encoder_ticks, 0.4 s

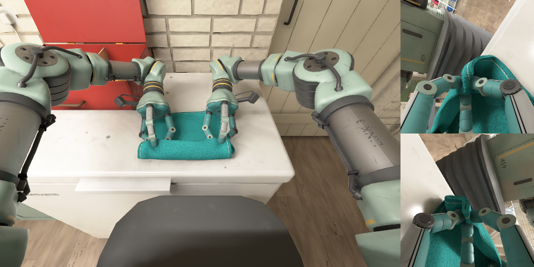R joints 97 8 -120 59 -84 158 37, 394 -54 46, -94 7 -34, -14 81 56, 4, tips 0 -11 143, 8 6 143, -8 5 143. L joints 99 18 -124 68 -77 149 43, 386 118 43, -93 -13 -34, 8 83 -55, 8, tips 0 11 143, 9 -7 144, -9 -9 143. Torso joints 216. Base. Head 0 48. Camera 106 1 400, 66 0 -75, 0 -100 0
3146,2135,685,2717,1091,3849,2471,4,0,-11,143,8,6,143,-8,5,143,3179,2249,635,2824,1173,3745,2542,8,0,11,143,9,-7,144,-9,-9,143,216,0,0,2048,2048,2595

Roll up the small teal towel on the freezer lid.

3148,2125,665,2695,1073,3873,2430,12,0,6,132,-16,-9,123,16,-9,124,3175,2241,627,2807,1161,3759,2518,12,0,-7,132,-15,9,124,15,9,124,216,0,0,2048,2048,2595
